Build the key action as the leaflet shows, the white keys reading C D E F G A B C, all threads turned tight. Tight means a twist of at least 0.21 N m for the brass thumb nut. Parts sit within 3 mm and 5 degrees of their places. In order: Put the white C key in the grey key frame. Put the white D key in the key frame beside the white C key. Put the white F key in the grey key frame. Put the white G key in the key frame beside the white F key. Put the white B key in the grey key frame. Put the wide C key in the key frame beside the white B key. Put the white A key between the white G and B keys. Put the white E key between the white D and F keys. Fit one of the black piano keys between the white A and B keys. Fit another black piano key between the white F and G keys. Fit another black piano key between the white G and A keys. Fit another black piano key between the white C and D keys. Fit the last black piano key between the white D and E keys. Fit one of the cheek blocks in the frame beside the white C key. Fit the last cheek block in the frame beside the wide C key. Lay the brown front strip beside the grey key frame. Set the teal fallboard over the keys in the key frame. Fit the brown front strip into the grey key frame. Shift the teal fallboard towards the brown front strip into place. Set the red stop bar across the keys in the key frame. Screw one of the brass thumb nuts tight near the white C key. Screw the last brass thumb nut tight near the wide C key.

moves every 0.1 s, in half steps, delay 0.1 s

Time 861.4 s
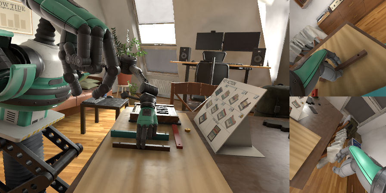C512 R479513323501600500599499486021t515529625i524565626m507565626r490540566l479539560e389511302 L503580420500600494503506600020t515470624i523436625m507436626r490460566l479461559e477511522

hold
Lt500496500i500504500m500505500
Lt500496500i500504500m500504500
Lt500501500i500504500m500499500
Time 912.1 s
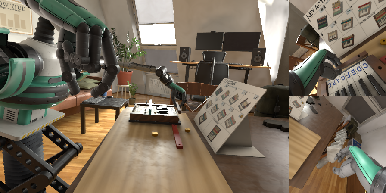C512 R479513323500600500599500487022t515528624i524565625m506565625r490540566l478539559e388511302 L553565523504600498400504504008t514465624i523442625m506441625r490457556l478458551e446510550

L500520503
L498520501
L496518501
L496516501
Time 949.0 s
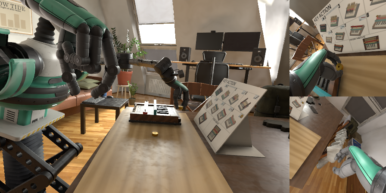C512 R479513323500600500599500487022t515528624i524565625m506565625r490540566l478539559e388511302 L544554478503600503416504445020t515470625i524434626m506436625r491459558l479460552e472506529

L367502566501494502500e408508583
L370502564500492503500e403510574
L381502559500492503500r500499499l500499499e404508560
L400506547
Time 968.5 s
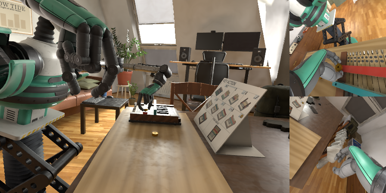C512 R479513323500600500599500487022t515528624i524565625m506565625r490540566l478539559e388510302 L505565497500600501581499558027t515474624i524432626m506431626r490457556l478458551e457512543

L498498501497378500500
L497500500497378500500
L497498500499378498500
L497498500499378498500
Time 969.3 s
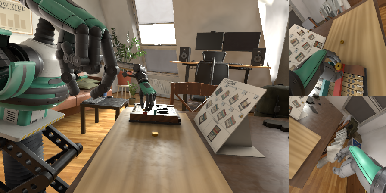C512 R479513323500600500599500486022t515528624i524565625m506565625r490540566l478539559e388511302 L505565497499600501438499578029t515475624i524430626m506431625r490457556l478458551e421508557

L497498497499406498500t500501500r500502502l500501501
L499496496499406498500r500502506l501502505
L499500496500404500500m500500501l500501504
L503498497500396500500l500501502
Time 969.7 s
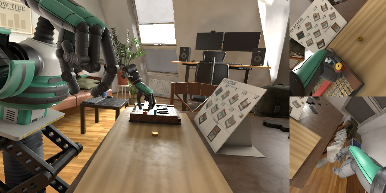C512 R479513323500600500599500487022t515528624i524565625m506565625r490540566l478539559e388510302 L505565497499600500403499525030t515475624i524430626m506431625r490460560l478460554e416507557

L503498497502388499500r500500502l500500502
L502498499500396497500r500500502
L500498497502412499500r500500502
L500500500502442499500r500500502l500500502
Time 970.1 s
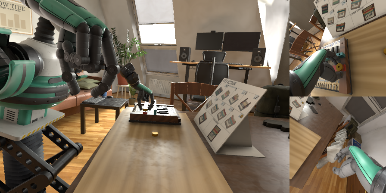C512 R479513323500600500599500487022t515528624i524565625m506565625r490540566l478539559e388511302 L505565497501600499411500455030t515475624i524430626m506431626r490460563l478460556e430510556

Lr500500502
L498500501501494502500r500500502
Ll501500501
hold
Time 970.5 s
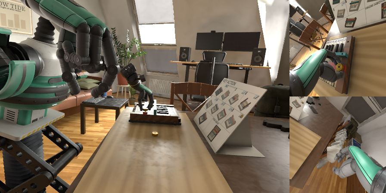C512 R479513323500600500599500487022t515528624i524565625m506565625r490540566l478539559e388511302 L505565497500600500420500440030t515475624i524430626m506431626r490460566l478460558e438512553

Lt500496500i500505500m500505500l501501501
L500500497500504500500t500495500i500506500m500506500
L500500497500514500500t500495500i500506500m500506500
L499500498500532500500t500496500i500501500m500501500
L499500498498552501500t500497499i499503499m500503498
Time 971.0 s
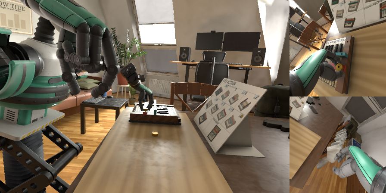C512 R479513323500600500599500487022t515528624i524565625m506565625r490540566l478539559e388511302 L505565497500600500418500443022t515472625i524435626m506435626r490460566l479461559e437511553

L499500498498578501500t500493498i499505499m500505498r500500498l500500498
L497500497497596500500t501489497i499507498m500507497r500500497e412484518
L497500497497602500500r500500497l501500497
L497500497497600500500r500500497
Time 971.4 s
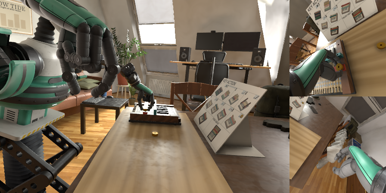C512 R479513323500600500599500487022t515528624i524565625m506565625r490540566l478539559e388511302 L505565497499600501401499488020t515470624i524435626m506435626r490460564l479461558e424508557

L499500498497598500500r500500497l501499498
L499498498496594498500r500500497l500500498
L499498498496594498500
L500498500499598498500t501490497r500500497l500500498
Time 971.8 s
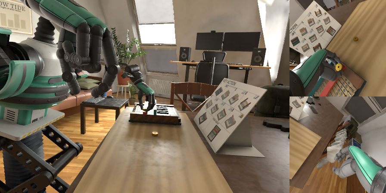C512 R479513323500600500599500487022t515528624i524565625m506565625r490540566l478539559e388511302 L505565497499600501415499553020t515470624i524436625m506435625r490460561l479460555e417507557

L500498500499602498500
L500498500499610498500
L500498500499616498500r500499498l500499498
L500498500500620500500
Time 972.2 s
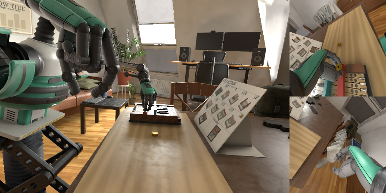C512 R479513323500600500599500487022t515528624i524565625m506565625r490540566l478539559e388511302 L505565497500600500469499595020t515470624i524436625m506435625r490460558l479460553e427509556

L500498500500620500500e602512464
L500498500500620500500r499499499l500499499
L500498500500620500500
L500498500500618500500e583504449
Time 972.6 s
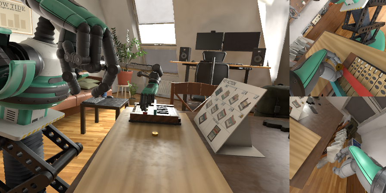C512 R479513323500600500599500487022t515528624i524565625m506565625r490540566l478539559e388510302 L506565496500600500549500587020t515471624i524436625m506435625r490459557l478459551e446512550

L500498500502616499500r500498500
L500496500503602500500
L500498500503584500500
L501498502503550500500
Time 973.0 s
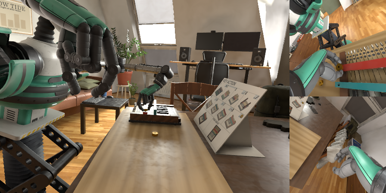C512 R479513323500600500599500487022t515528624i524565625m506565625r490540566l478539559e388510302 L505565496500600499596500527020t516471624i524436625m506436625r490457556l478458551e460513540

Lt499491498i499505499m500506498
Lt499493498i499504499m500505498
L500498503500500500500t499492498i499505499m500506498
Lt500490497i499506498
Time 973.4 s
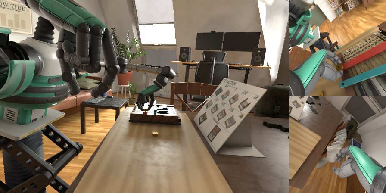C512 R479513323500600500599500487022t515528624i524565625m506565625r490540566l478539559e388510302 L505565496499600500600501505020t515471624i524436626m506435626r490457556l478458551e463513538

hold
Lt500492498i499505499m500506498
L500498500502496499500t500497499i499502499m500503499
L500496503502490499500t500501500i500499500m500499500e498492504
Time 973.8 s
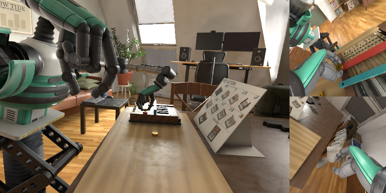C512 R479513323500600500599500487022t515528624i524565625m506565625r490540566l478539559e388510302 L505565496499600500600501505020t515470624i524436626m506435626r490457556l478458551e463513538

L500496503499474498500t500501500i500499500
L500496503499458498500t500502500i500498500m500498500
L498498501499432498500t500502500i500498500m500498500
L498500501500410500500t500503500i500496500m500497499
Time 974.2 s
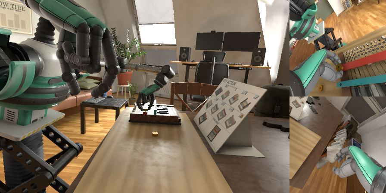C512 R479513323500600500599500487022t515528624i524565625m506565625r490540566l478539559e388511302 L506564497500600500597500526025t515473624i524433626m506432626r490457556l478458551e461512540

L498500501500394500500i500497500
L498500501500386500500r500502503l500501503e419492550
L498500501499380498500t500501500r500501503
L497500500497380500500m500501500r500502506l501502506
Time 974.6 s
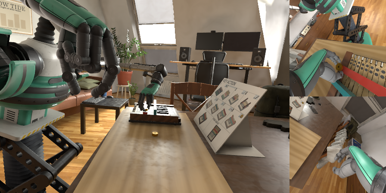C512 R479513323500600500599500487022t515528624i524565625m506565625r490540566l478539559e388511302 L506565497500600501554499584030t515475624i524430626m506430625r490458558l478459552e450512548

L497500500497380500500r500500504l501501503
L497500500499380498500r500500504
L497498500499382498500r500500502l500500502
L497498497499388498500r500500502l500500503e415488516
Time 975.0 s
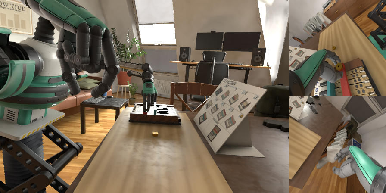C512 R479513323500600500599500487022t515528624i524565625m506565625r490540566l478539559e388510302 L505565497500600501474499597030t515475624i524430626m506431625r490459563l479461556e430509555

L497498497497396497500l500500502
L499500496499402498500r500501501l500500502
L497500497500406500500r500501501
L499500496500408500500r500501501
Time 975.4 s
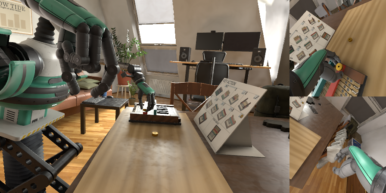C512 R479513323500600500599500487022t515528624i524565625m506565625r490540566l478539559e388511302 L505565497499600500417499556030t515475624i524430626m506431625r490459565l478461559e417507557

L500500497500406500500
L500500497502400499500
L502500499502390499500
L502498499502392499500
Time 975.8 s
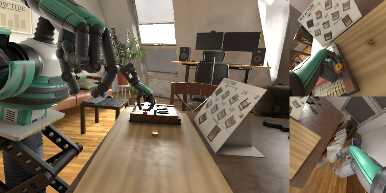C512 R479513323500600500599500487022t515528624i524565625m506565625r490540566l478539559e388511302 L505565497500600500400500493030t515475624i524430626m506431625r490460566l478461560e420507557

L502498499502408499500
L500500500503436500500e575510479
hold
L498498501503490500500
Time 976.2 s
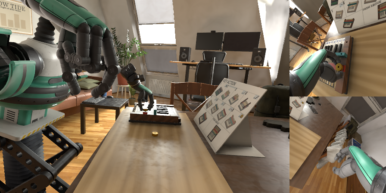C512 R479513323500600500599500487022t515528624i524565625m506565625r490540566l478539559e388511302 L505565496501600499420500440030t515475624i524430626m506431625r490460566l478461560e437511554

hold
L500500500501500502500
hold
hold
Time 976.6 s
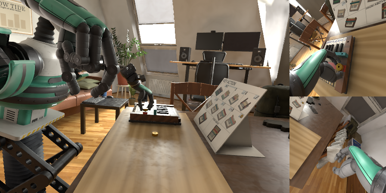C512 R479513323500600500599500487022t515528624i524565625m506565625r490540566l478539559e388510302 L505565496501600500421501439030t515475624i524430626m506431625r490460566l478461560e439511553

L500498500500506500500t500499500i499504500m500503500
L500500500500512500500t500496500i499506500m500505500
L498500501500528500500i500506500m500505500
L497500500500546500500i500506500m500505500
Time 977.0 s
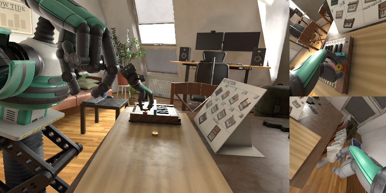C512 R479513323500600500599500487022t515528624i524565625m506565625r490540566l478539559e388510302 L505565496500600500417500444024t515473624i523434626m506434625r490460566l478461560e438511553

L497500500498572501500t500501500i500502500m500501500
L499500498498592501500t501496499i499503499m500501499r500500499l501500499
L497500500498602501500t501491498i499505498m500503498r500500497l501500497
L497500500497604500500t501490498i499507498m500505498
